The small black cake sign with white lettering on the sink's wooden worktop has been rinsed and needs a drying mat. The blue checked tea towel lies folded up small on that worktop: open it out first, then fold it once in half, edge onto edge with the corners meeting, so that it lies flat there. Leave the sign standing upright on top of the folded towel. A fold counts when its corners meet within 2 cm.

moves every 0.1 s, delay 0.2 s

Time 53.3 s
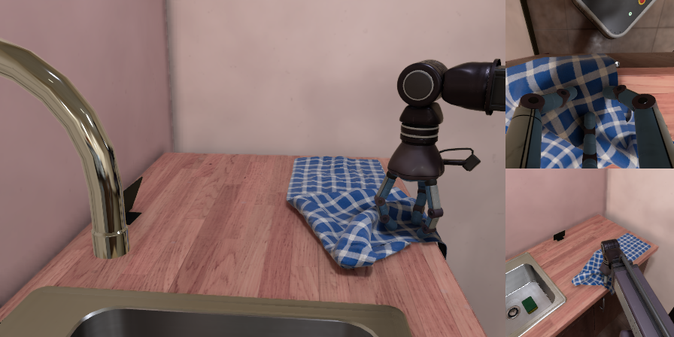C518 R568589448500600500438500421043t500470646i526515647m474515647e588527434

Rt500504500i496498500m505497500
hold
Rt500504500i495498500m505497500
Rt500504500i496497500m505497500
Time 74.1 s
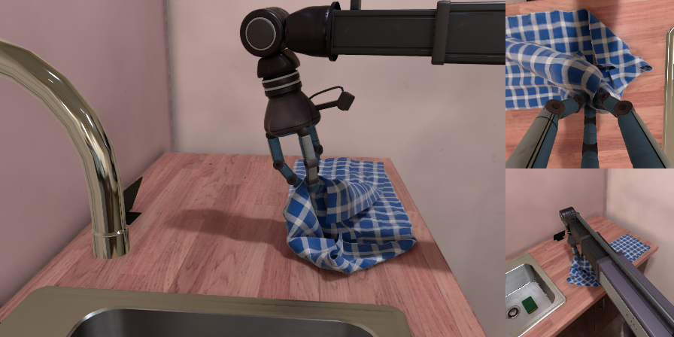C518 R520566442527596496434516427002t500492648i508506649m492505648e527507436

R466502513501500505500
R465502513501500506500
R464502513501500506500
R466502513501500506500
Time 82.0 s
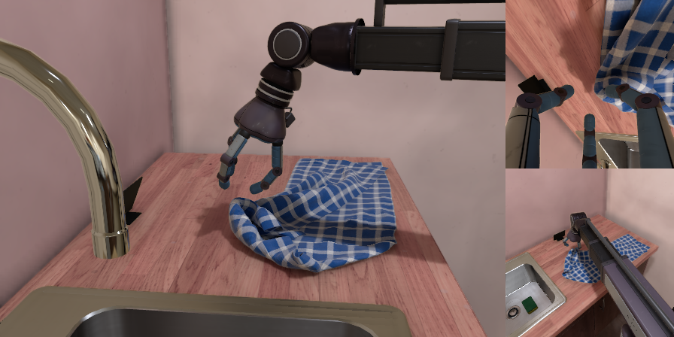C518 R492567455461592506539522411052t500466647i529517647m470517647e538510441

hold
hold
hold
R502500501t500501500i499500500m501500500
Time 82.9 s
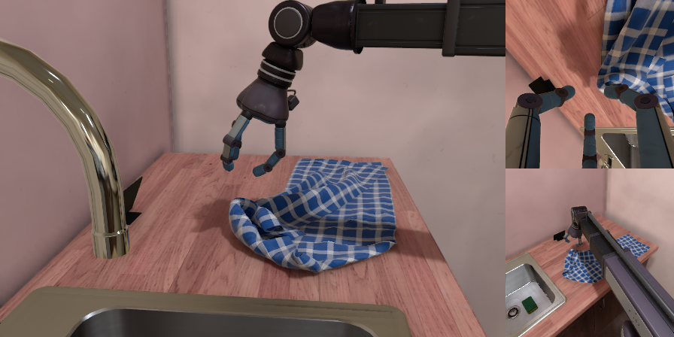C518 R498563461466594505528516405048t500468647i528516647m472516646e541505446

R552505560488536493500
R552505561489536493500
R552504561490537493500
R551504561491537493500
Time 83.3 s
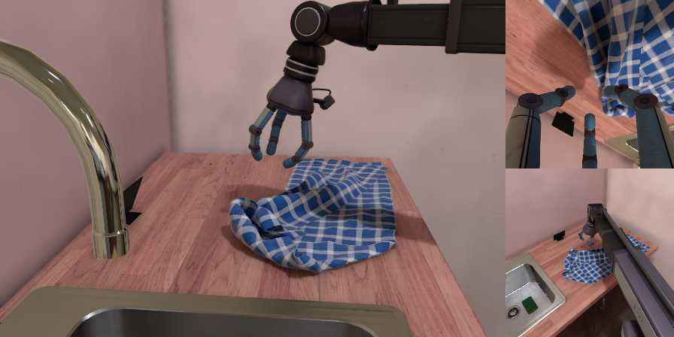C518 R513564478473596504493502400048t500468647i528516647m472516647e551505464

R551503561492537493500
R552503561492537493500
R552503561493537492500
R552502561494537492500
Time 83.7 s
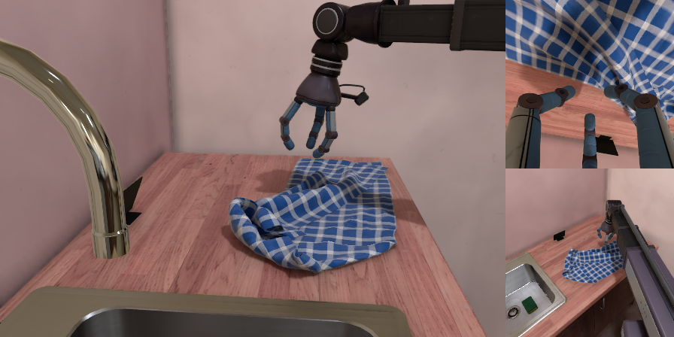C518 R533566501483598502447493416048t500468647i528516647m472516647e562505482

R551502561495537492500
R552501561496538492500
R551501560497537492500
R544500552498532493500
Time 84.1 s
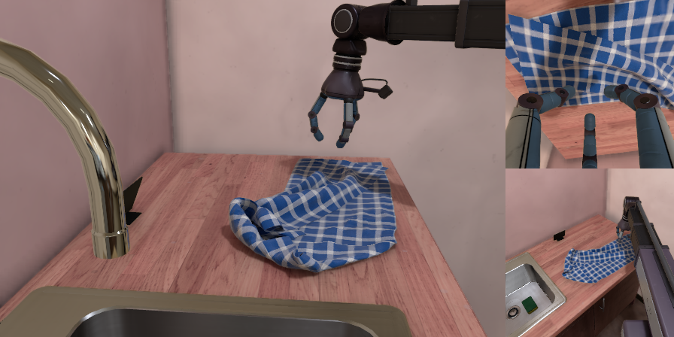C518 R549566520491600501418493443048t500468647i528516647m472516647e572505502

R535500542499526494500
R522500525500516496500
R511500512
hold
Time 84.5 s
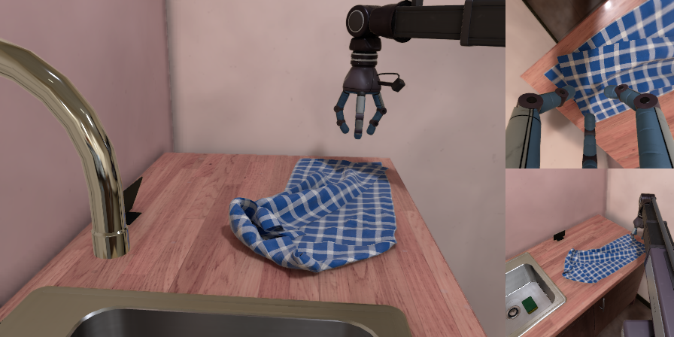C518 R565566537500600500402499478048t500468647i528516647m472516647e579505516

hold
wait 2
R499501500
R499505500e500506500
R499514500e500514500
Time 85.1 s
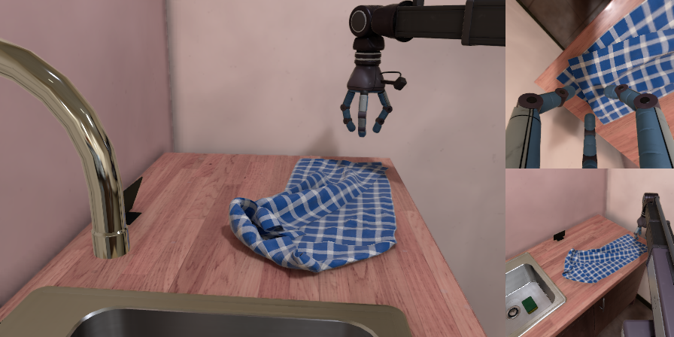C518 R566566538500600500402500480048t500468647i528516647m472516647e579505517

R500523500e500522500
R500529500e500527500
R500530500e500529500
R500526500e500526500
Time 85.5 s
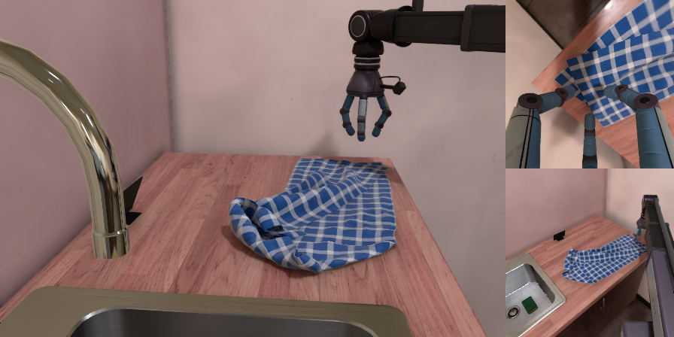C518 R566571538500600500402500480048t500468647i528516647m472516647e579511517

R500517499e500517500
hold
hold
R500500500
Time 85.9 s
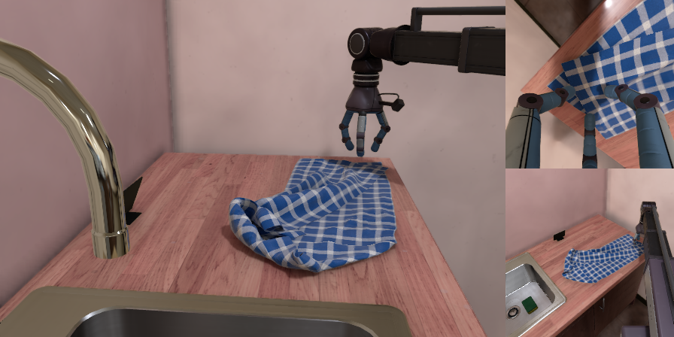C518 R566579538500600500402500480048t500468647i528516647m472516647e579518517

hold
hold
R506500498
R513500496
R518500495
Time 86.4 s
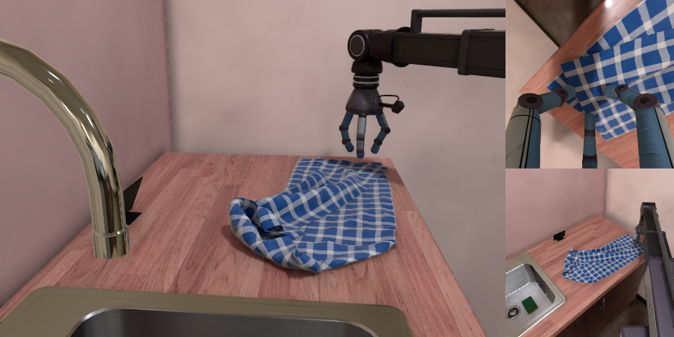C518 R566579538500600500402500480048t500468647i528516647m472516647e579518517

R518500495
R512500496
hold
hold
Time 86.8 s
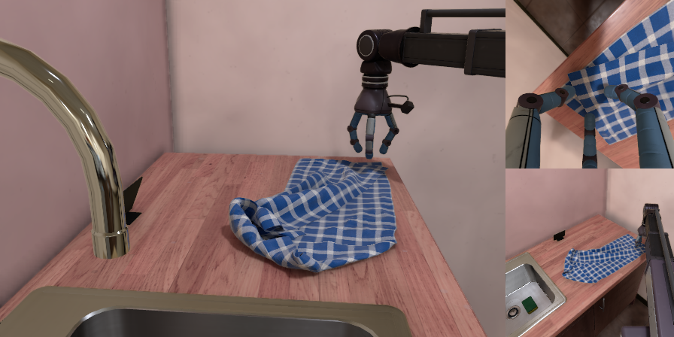C518 R572579536500600500402500480048t500468647i528516647m472516647e584518515

hold
R500501500
R500505500e501506501
R500513500e501514501
R500522500e501521501
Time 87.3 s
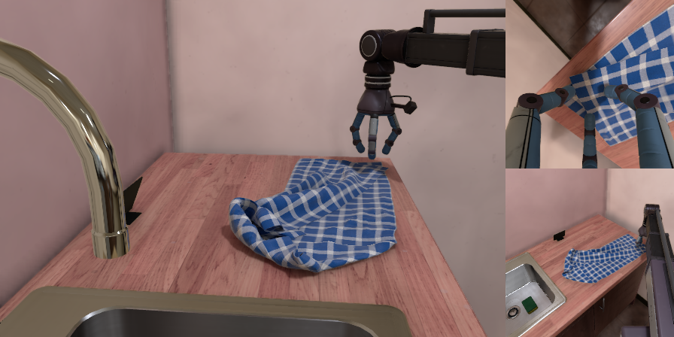C518 R572580536500600500402500480048t500468647i528516647m472516647e585518514

R500526500e501526501
R500523500e501523501
R500515500e501515501
hold
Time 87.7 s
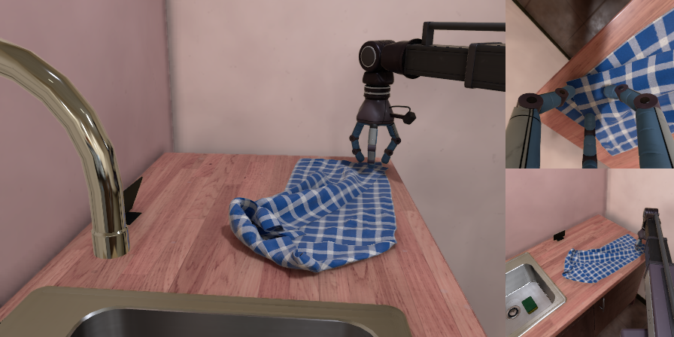C518 R572587536500600500402500480048t500468647i528516647m472516647e585526515

hold
hold
Ri501501500
hold
Rt500499500
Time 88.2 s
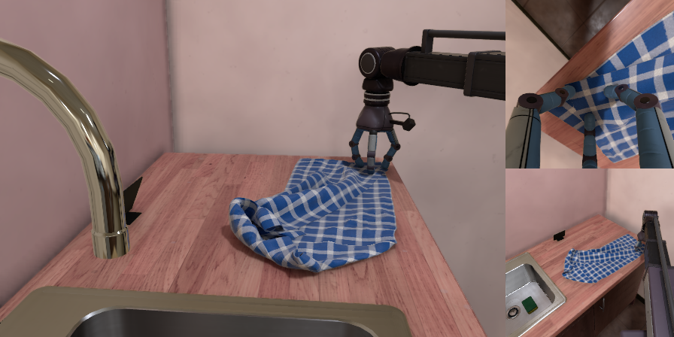C518 R572589536500600500402500480049t500468647i528516646m472516646e585527515

R500499500
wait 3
Rt500501500m501499500
Rt500505500i496498500m504497500
hold
Rt500505500m504498500
Rt500505500i496498500m504498500
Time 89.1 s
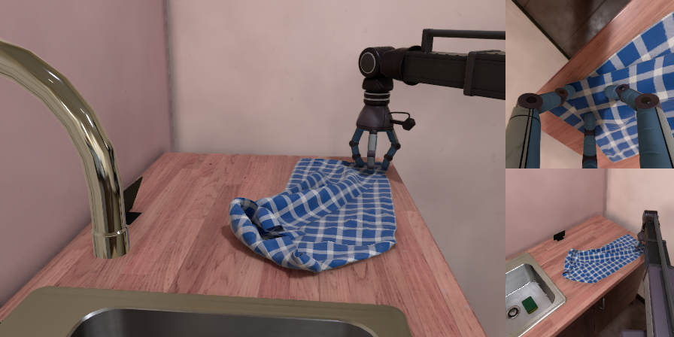C518 R572589536500600500402500480044t500471647i526515646m474515647e585527515

Rt500505500i496498500m504498500
Rt500505500i496498500m504497500
Rt500505500i496497500m504497500
Rt500505500i496497500m504497500
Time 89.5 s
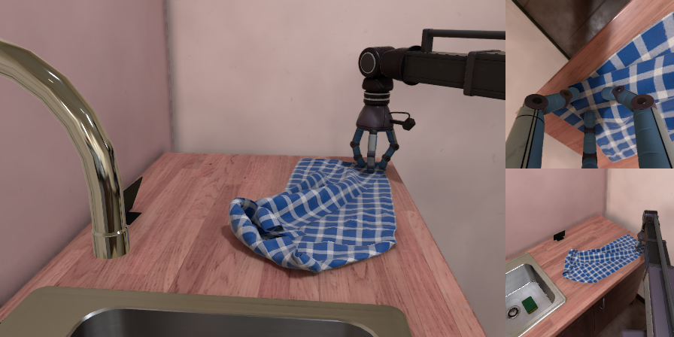C518 R572589536500600500402500480034t500476647i522513646m478513647e585527515

Rt500505500i496497500m505498500
Rt500505500i496498500m505498500
Rt500505500i496498500m505498500
Rt500505500i496498500m505497500
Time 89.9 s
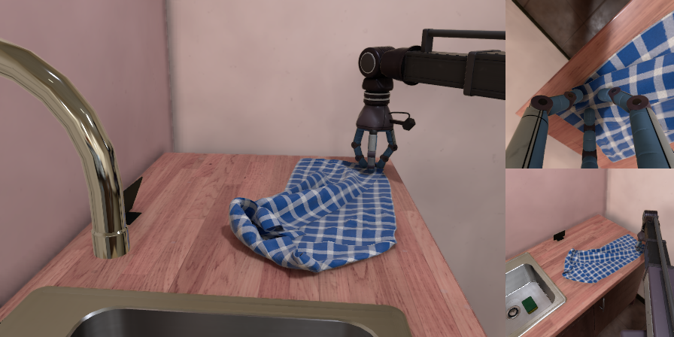C518 R572589536500600500402500480024t500481647i518510646m482510647e585527515

Rt500505500i496498500m505497500
Rt500505500i496497500m505497500
Rt500506500i496497500m505497500
Rt500506500i496497500m505497500
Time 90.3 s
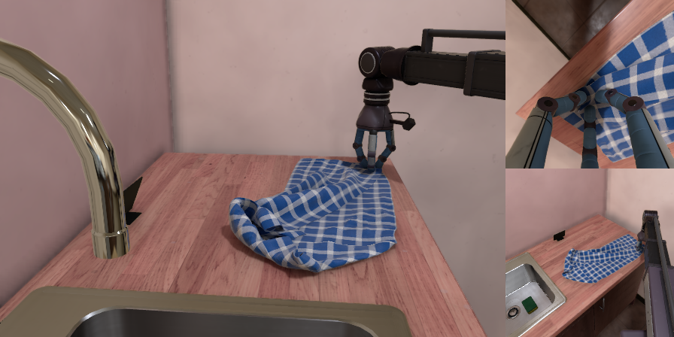C518 R572589536500600500402500480012t500488647i513508647m488507647e585527515

Rt500506499i495498500m506496499
Rt500502499i495498500m506496499
Ri495497500m502498499
Ri494496499
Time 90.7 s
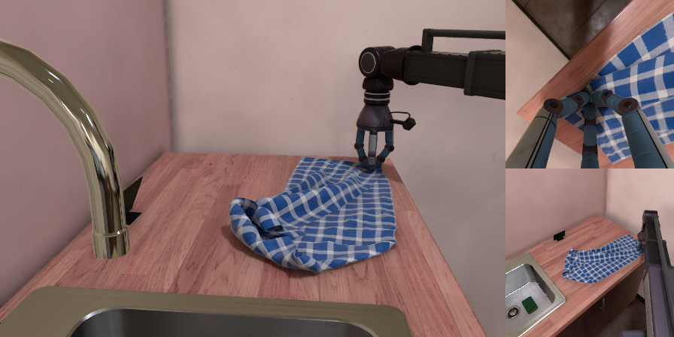C518 R573589536500600500402500480005t500490648i509506647m491506648e585527515

Ri494496499
Ri495497499
Rt500506497i494496496m507495496
Rt500510495i490494493m511493494
Rt500511495i488493492m513492493
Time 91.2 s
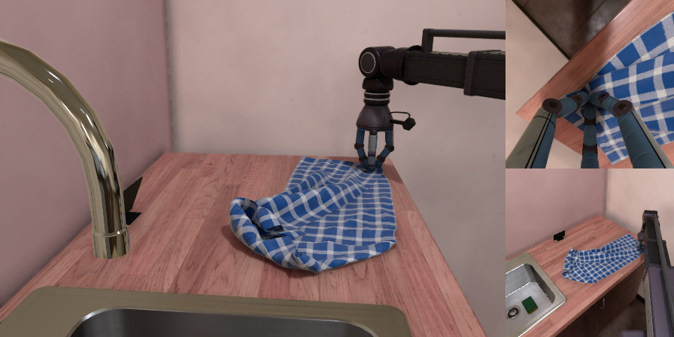C518 R572589536500600500402500480002t500490647i506505647m492505647e585527514

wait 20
R500499500
R500494500e501494501
R500486500e501486501
R500480501e501480501
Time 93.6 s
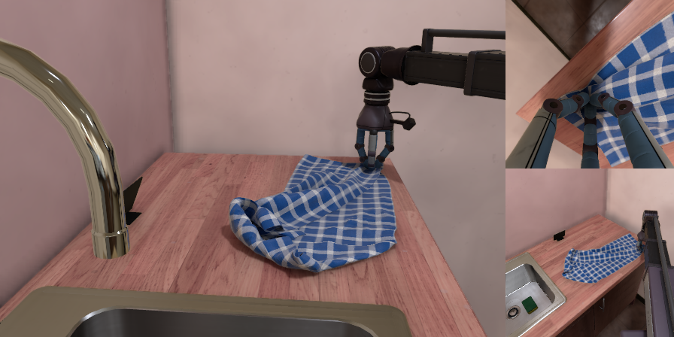C518 R572588536500600500402500480001t500491647i505505647m494505647e585527514

R500480500e501480501
R500487500e500487501
hold
hold
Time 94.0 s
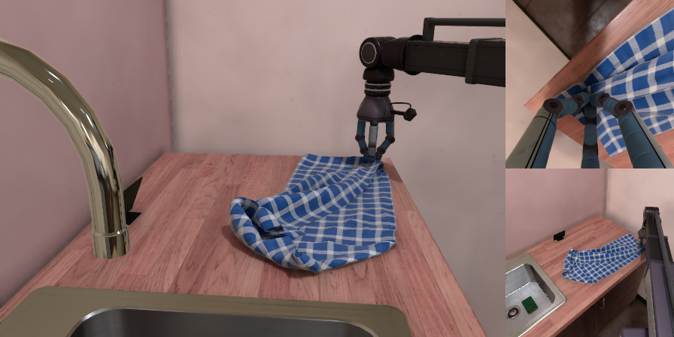C518 R572582536500600500402500480001t500491647i505505647m494505647e585521515

hold
R499500500503500497500
R498499499506501494500
R496497499511501489500
R494494498515502487500
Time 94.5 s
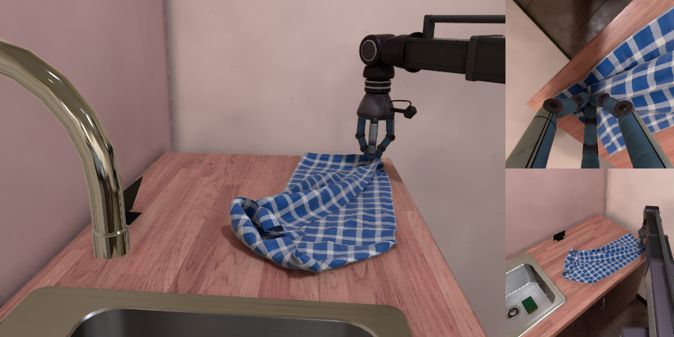C518 R572582536503600503402504480001t500491647i505505647m494506647e583520513

R491491498518503485500
R489488499519504486500
R486484499520505486500
R483481500522505488500
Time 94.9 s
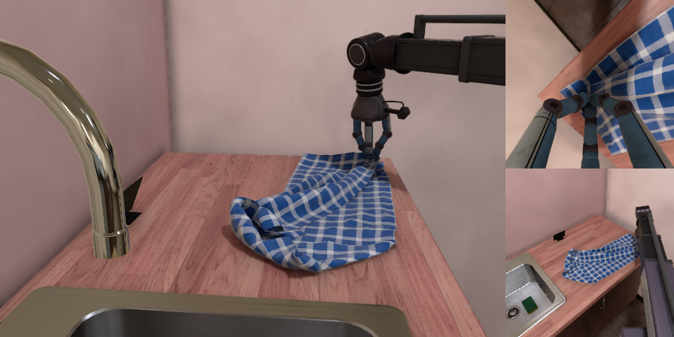C518 R571580536517597518403520484001t500491647i505505647m494506647e573520503

R480477500523506490500
R477475501524507492500
R471472502525508494500
R464470504527509497500
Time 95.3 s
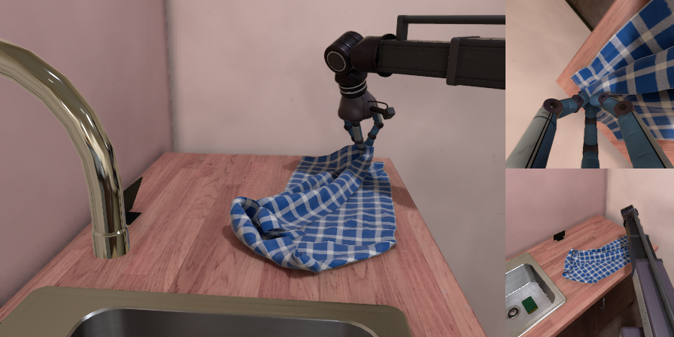C518 R565573537532586540407536498001t500491647i505505647m494506647e561520493

R456469506528509501500
R451470508529509507500
R446475510527507514500
R444480511525506521500
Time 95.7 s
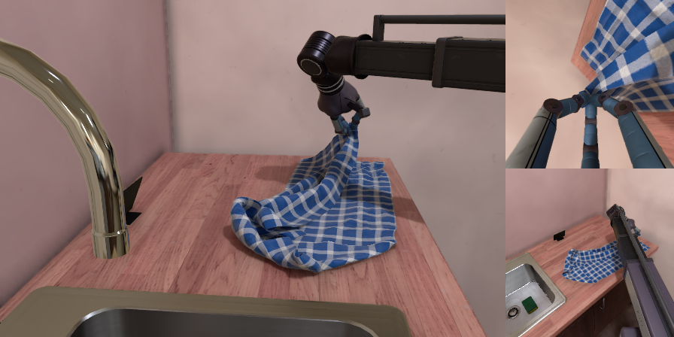C518 R553563539540569560409536520001t500491647i505505647m494506647e545520485

R444487513521503527500
R445493514517501532500
R446500515510501535500
R445507516503502535500
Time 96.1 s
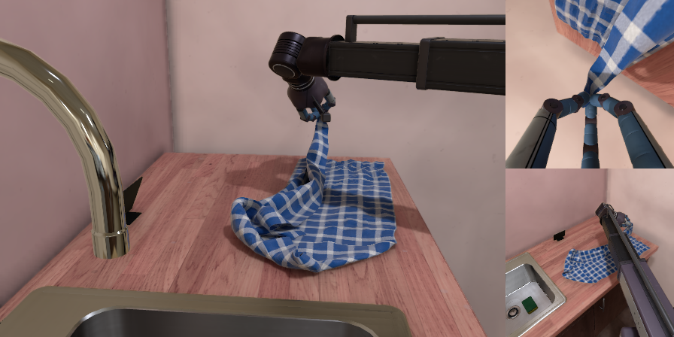C518 R534556544529558576405506532001t500491647i505506647m494506647e535520482

R446515518495504534500
R447521519489505532500
R450524519485505531500
R453524518483505530500
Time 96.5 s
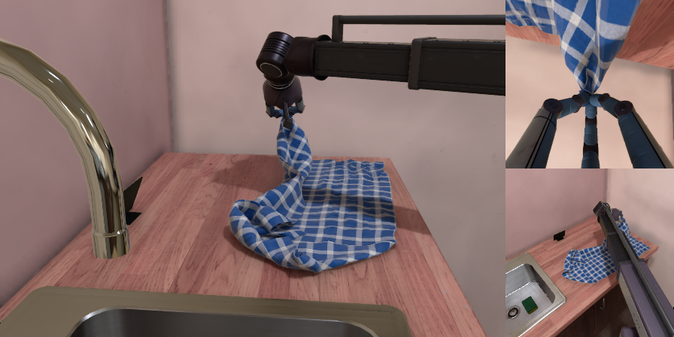C518 R515559550508563577412467535001t500491647i505506647m494506647e529520489

R457523517481505527500
R462522517479505523500
R468522515476505516500
R472523513475505510500
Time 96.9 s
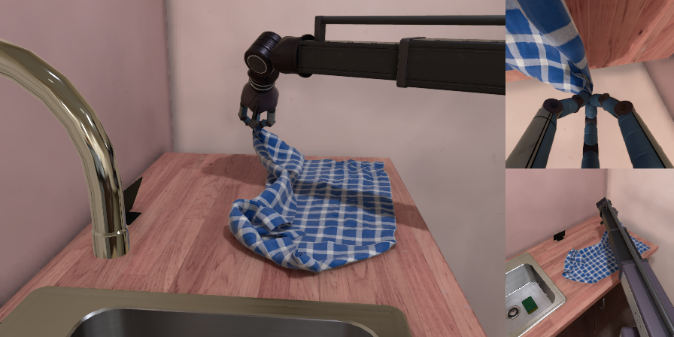C518 R497568557486578561432448551001t500491647i505506647m494506647e524521503

R477522511474505504500
R481521509475504500500
R485518508475504496500
R487515507476503495500
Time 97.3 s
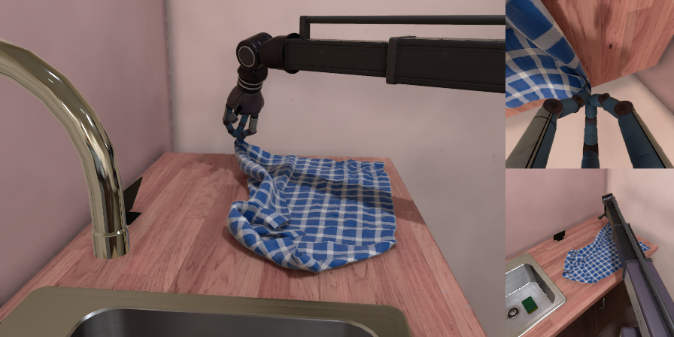C518 R489576560482590540440457567001t500491647i505506647m494506647e517520520

R490511506480502494500
R493507504484501495500
R497503502490501497500
R499501501
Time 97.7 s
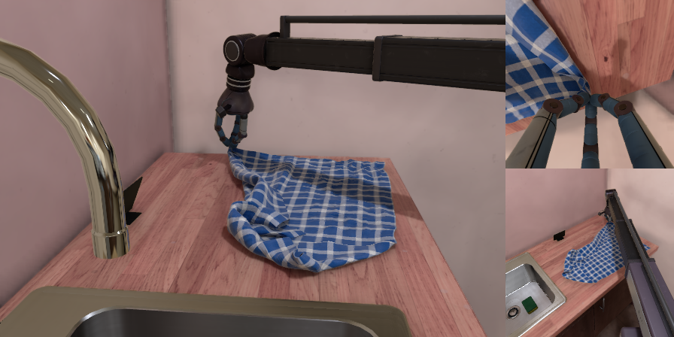C518 R484581562489598514440482578001t500491647i505506647m494506647e509520535

hold
hold
hold
hold
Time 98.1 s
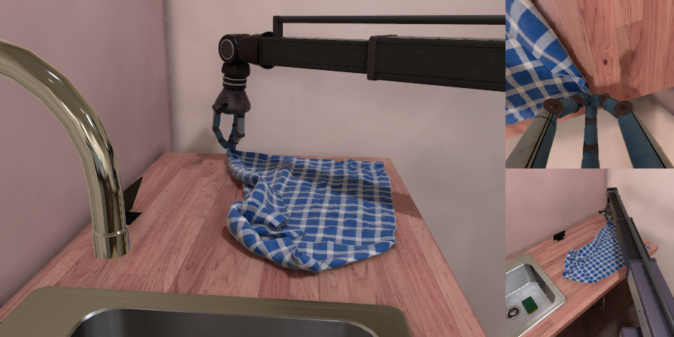C518 R484581562490599510441486579001t500491647i505506647m494506647e508520538

R496499501
R493499502501500500500
R490500503
R490500503502500500500
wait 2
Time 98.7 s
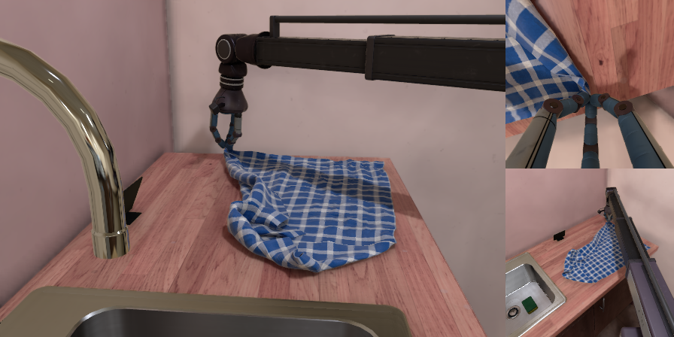C518 R482581563490599511441485579001t500491647i505506647m494506647e506520538

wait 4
R500500500
R500504500e500505501
R500512500e500512501
R500518500e500518501
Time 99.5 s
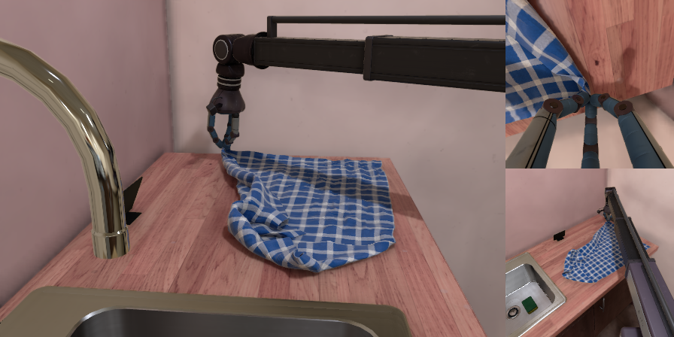C518 R481581563490599512441484579001t500491647i505506647m494506647e505521538

R500518500e500518501
R500512500e500512501
hold
hold
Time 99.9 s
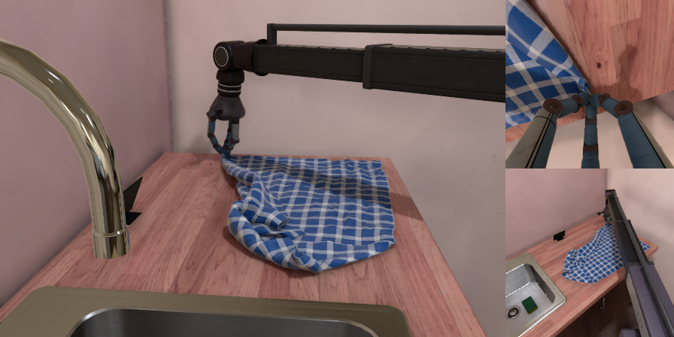C518 R481587563490599512441484579001t500491647i505506647m494506647e505526538

hold
Rt500509495i490492493m509492493
Rt500502497i497496496m502496496
Rt500488499i511504499m489504499
Rt500480500i521510500m480509500
Rt500479501i522511501m480511501
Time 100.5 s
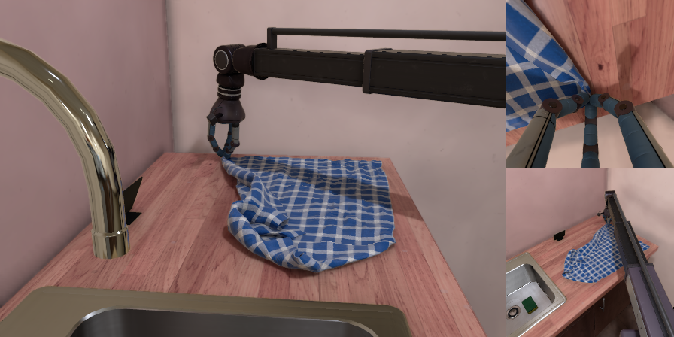C518 R481587563490599512441484579003t500488646i507505646m493505645e505527538

Rt500488500i515508501m486508501
Ri506503500
Rm498501500
hold
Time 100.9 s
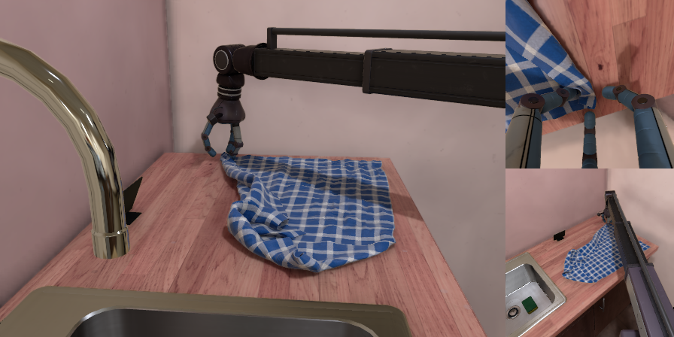C518 R481587563490599512441484579045t500469646i527515647m474515647e505527538

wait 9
R500497500
R500491500e500492500
R500483500e500483500
R500474500e501477500
R500467500e502473499
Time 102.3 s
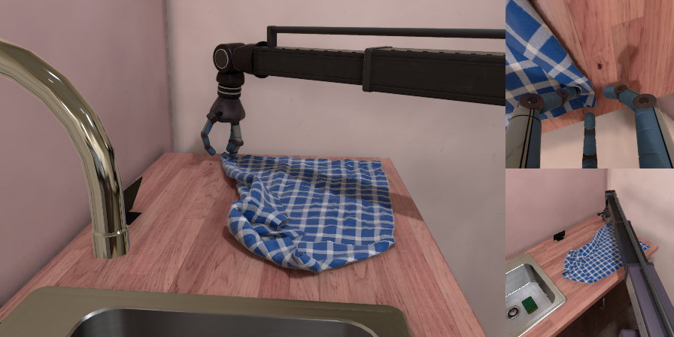C518 R481584563490599512441484579046t500469646i527515647m473516647e505524538

R500465499e502472499
R500465499e502472499
R500465500e501472500
R500467500e500472501
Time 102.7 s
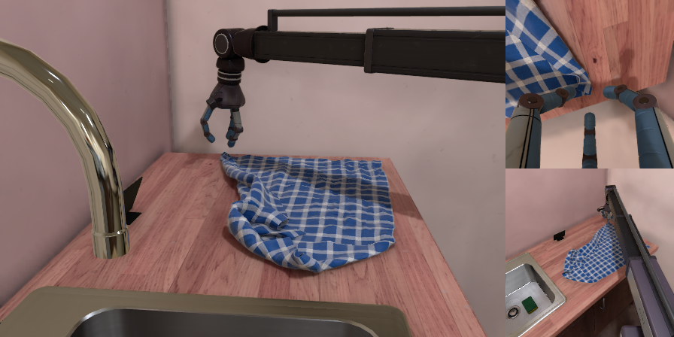C518 R481574563489599512441484579046t500469646i527515647m473516647e505515538

R500472500e499472502
R500481500e499481502
hold
hold
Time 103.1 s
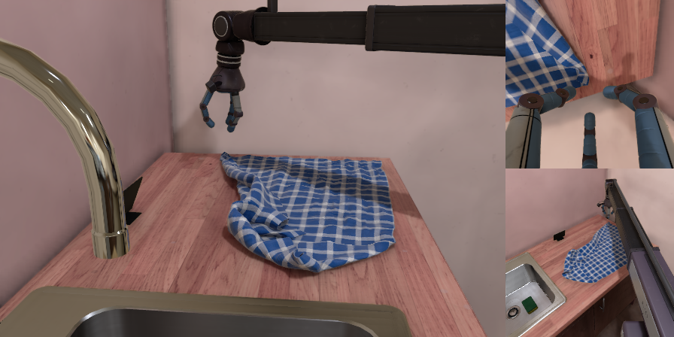C518 R481566563489599512441484579046t500469646i527515647m473516647e505505538

hold
hold
R504500486500498500500t500498500i502501500m499501500
R509500471499495499500
R515500451499492498500
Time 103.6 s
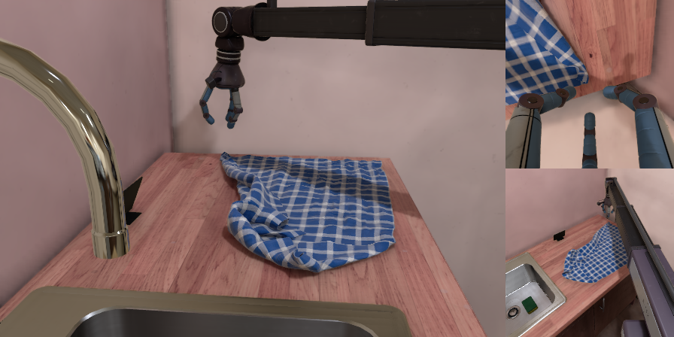C518 R481566561489599511440485578047t500468646i527516647m473516647e505505538

R519500438499490497500m499500500
R522500429499489497500
R523500427499489497500
R523500426499489497500
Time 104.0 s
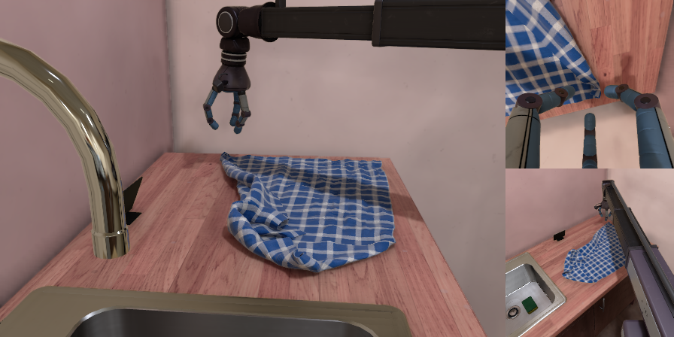C518 R486566543491599509432487572049t500467646i528516647m472516647e511505521

R523500427499489497500
R523501427498489497500
R523501427498488497500
R523501426498488497500
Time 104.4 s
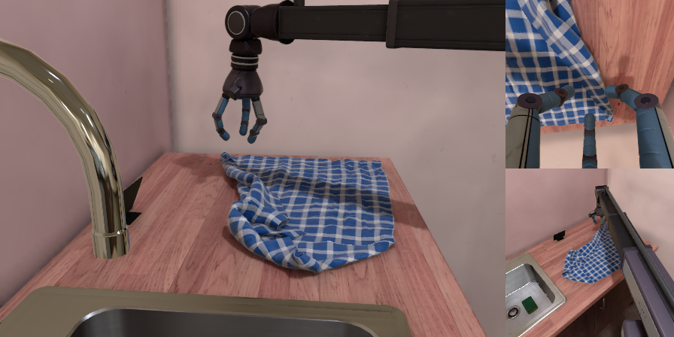C518 R494566518493599507423490563049t500467646i528516647m472516647e518505498

R523501426498488497500
R523501426498489497500
R523500427498489498500
R522500427498489498500
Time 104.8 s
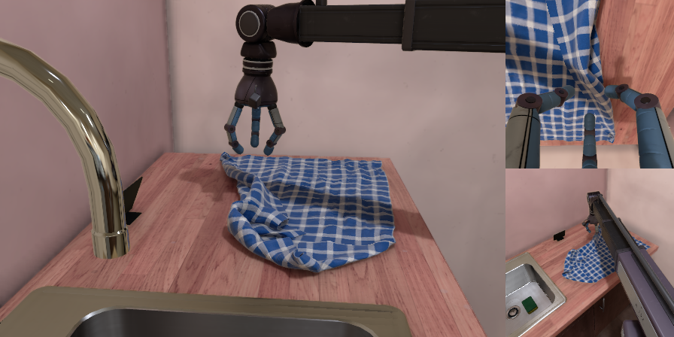C518 R503566489496600504414495550049t500467646i528516647m472516647e525505476

R522500427498489498500
R523500427498489497500
R523500429498489497500
R520500438498490498500
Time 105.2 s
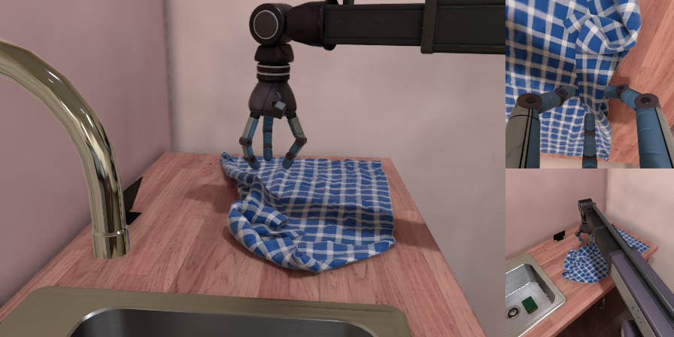C518 R509566467498600502408497540049t500467646i528516647m472516647e532505454

R516500450498492499500
R509500469498495499500
R504500485
hold
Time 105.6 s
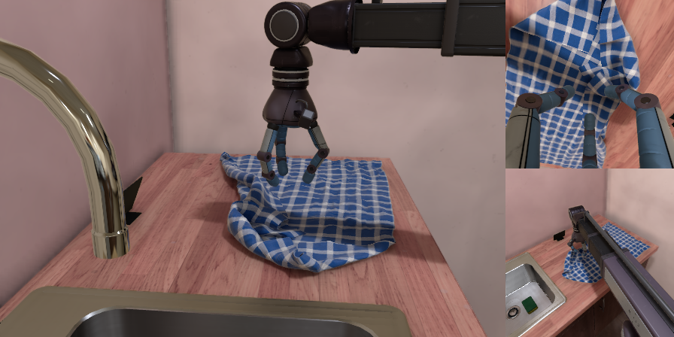C518 R515566449500600501405499531049t500467646i528516647m472516647e538505438

hold
hold
R496500512500498500500i499499500m501500500
R491500526500495500500t500506499i492495498m508495498
R484500544500491500500t500502500i498499500m502499500
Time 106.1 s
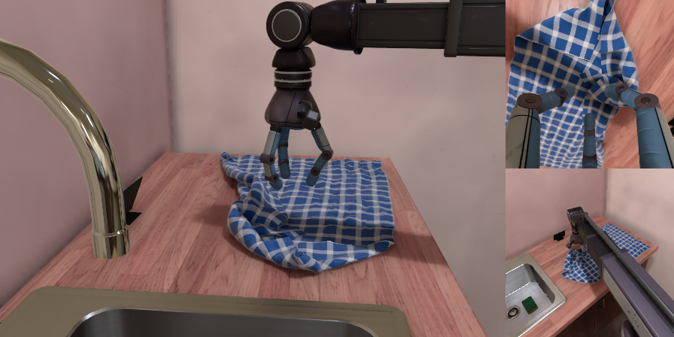C518 R515566448500600500405500530049t500467646i528516647m472516647e538505438

R481500553500489500500t500504499i494497498m506497498
R481500553500489500500t500500501i502501501m498501501
R485500544500491500500
R490500527
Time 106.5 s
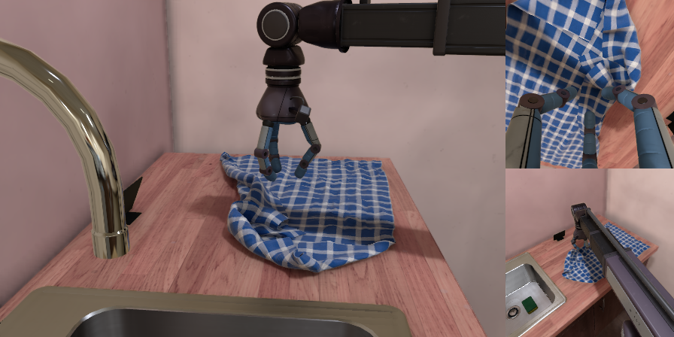C518 R510566462500600500402500520039t500471646i524513646m477514646e531505453

R496500513
hold
hold
hold
